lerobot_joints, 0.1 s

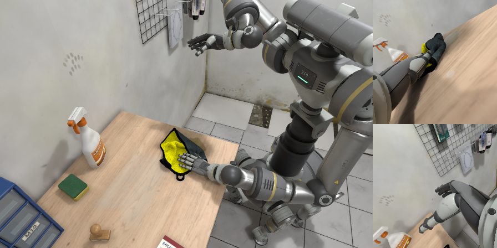R joints 155 45 -120 142 -113 115 23, 489 -238 1271, 92 -10 -38, -14 -99 -6, 81, tips 13 -10 103, 18 89 104, 3 90 105, -11 90 102, -24 88 86. L joints 31 18 -34 94 57 -48 -34, 573 -17 840, 19 -33 -92, -47 79 -39, 24, tips 44 -88 62, 22 -121 81, 4 -130 84, -15 -122 81, -33 -103 73. Torso joints 247. Camera 804 466 1653, -26 -66 -71, -92 38 -1
{"right_j1.pos": 154.8, "right_j2.pos": 44.7, "right_j3.pos": -120.4, "right_j4.pos": 142.1, "right_j5.pos": -113.0, "right_j6.pos": 115.1, "right_j7.pos": 23.1, "right_grip.pos": 100, "right_thumb_x.pos": 12.5, "right_thumb_y.pos": -10.3, "right_thumb_z.pos": 103.3, "right_index_x.pos": 17.8, "right_index_y.pos": 89.0, "right_index_z.pos": 104.3, "right_middle_x.pos": 3.3, "right_middle_y.pos": 89.6, "right_middle_z.pos": 105.3, "right_ring_x.pos": -10.6, "right_ring_y.pos": 89.9, "right_ring_z.pos": 102.2, "right_little_x.pos": -23.6, "right_little_y.pos": 87.8, "right_little_z.pos": 85.8, "left_j1.pos": 31.4, "left_j2.pos": 18.5, "left_j3.pos": -33.7, "left_j4.pos": 94.2, "left_j5.pos": 56.7, "left_j6.pos": -48.2, "left_j7.pos": -34.1, "left_grip.pos": 30, "left_thumb_x.pos": 44.1, "left_thumb_y.pos": -88.5, "left_thumb_z.pos": 61.7, "left_index_x.pos": 21.9, "left_index_y.pos": -120.5, "left_index_z.pos": 81.0, "left_middle_x.pos": 3.6, "left_middle_y.pos": -129.8, "left_middle_z.pos": 84.5, "left_ring_x.pos": -14.9, "left_ring_y.pos": -122.2, "left_ring_z.pos": 81.4, "left_little_x.pos": -33.1, "left_little_y.pos": -102.7, "left_little_z.pos": 72.5, "t1.pos": 246.7}

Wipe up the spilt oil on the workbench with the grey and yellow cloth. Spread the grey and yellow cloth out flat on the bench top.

{"right_j1.pos": 154.9, "right_j2.pos": 44.7, "right_j3.pos": -120.3, "right_j4.pos": 142.1, "right_j5.pos": -113.0, "right_j6.pos": 115.2, "right_j7.pos": 23.1, "right_grip.pos": 100, "right_thumb_x.pos": 12.5, "right_thumb_y.pos": -10.3, "right_thumb_z.pos": 103.3, "right_index_x.pos": 17.8, "right_index_y.pos": 89.0, "right_index_z.pos": 104.3, "right_middle_x.pos": 3.3, "right_middle_y.pos": 89.6, "right_middle_z.pos": 105.3, "right_ring_x.pos": -10.6, "right_ring_y.pos": 89.9, "right_ring_z.pos": 102.2, "right_little_x.pos": -23.7, "right_little_y.pos": 87.8, "right_little_z.pos": 85.8, "left_j1.pos": 25.0, "left_j2.pos": 21.5, "left_j3.pos": -33.8, "left_j4.pos": 103.1, "left_j5.pos": 52.5, "left_j6.pos": -48.6, "left_j7.pos": -30.1, "left_grip.pos": 33, "left_thumb_x.pos": 48.7, "left_thumb_y.pos": -84.4, "left_thumb_z.pos": 64.6, "left_index_x.pos": 22.2, "left_index_y.pos": -119.8, "left_index_z.pos": 81.9, "left_middle_x.pos": 4.1, "left_middle_y.pos": -128.7, "left_middle_z.pos": 85.9, "left_ring_x.pos": -15.2, "left_ring_y.pos": -122.1, "left_ring_z.pos": 81.5, "left_little_x.pos": -33.3, "left_little_y.pos": -104.0, "left_little_z.pos": 70.4, "t1.pos": 246.3}
